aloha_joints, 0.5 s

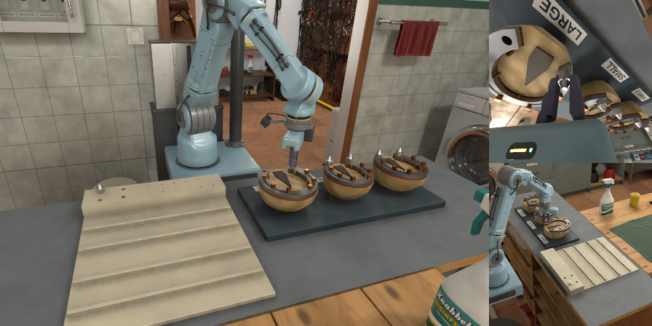R joints -17 20 10 111 -19 58 -39, 458 190 123, -2 1 -100, -78 62 2, 17. Torso joints 437. Base. Camera 1159 -196 486, -85 30 -44, 31 95 3
[-0.292, 0.346, 0.182, 1.940, -0.325, 1.015, -0.676, 0.23, 0.437, 0.000, 0.000, 0.000]

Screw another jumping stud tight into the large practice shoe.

[-0.492, 0.369, -0.070, 1.915, -0.217, 1.026, 0.175, 0.00, 0.437, 0.000, 0.000, 0.000]
